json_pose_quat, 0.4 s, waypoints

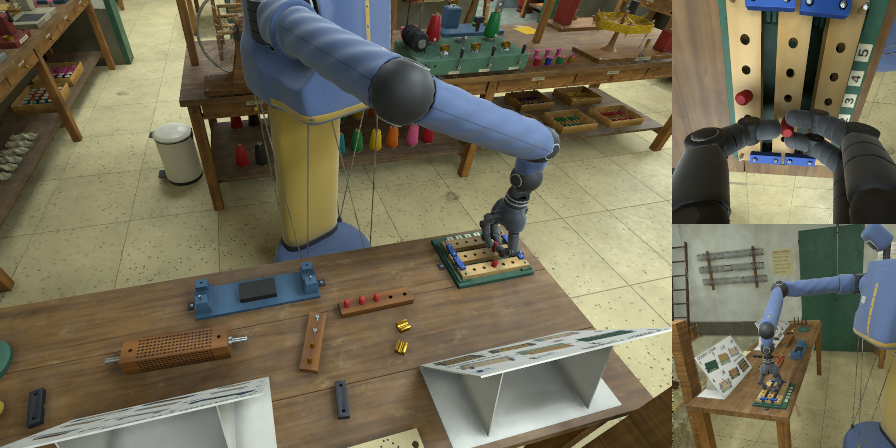R 778 78 53, 1 0 -100, -92 38 -1, 3, tips 0 -14 158, 15 11 160, -15 11 160. Base. Camera 1098 -800 880, -57 45 -68, 60 80 2
{"arm": {"position": [0.778, 0.078, 0.053], "rotation": [0.005, -0.556, 0.831, -0.001], "gripper": 0.003, "thumb": [0.000, -0.014, 0.158], "index": [0.015, 0.011, 0.160], "middle": [-0.015, 0.011, 0.160]}, "base": [0.000, 0.000, 0.000]}

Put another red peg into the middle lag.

{"arm": {"position": [0.778, 0.078, 0.049], "gripper": 0.000, "thumb": [0.000, -0.013, 0.157], "index": [0.015, 0.009, 0.159], "middle": [-0.015, 0.010, 0.159]}}
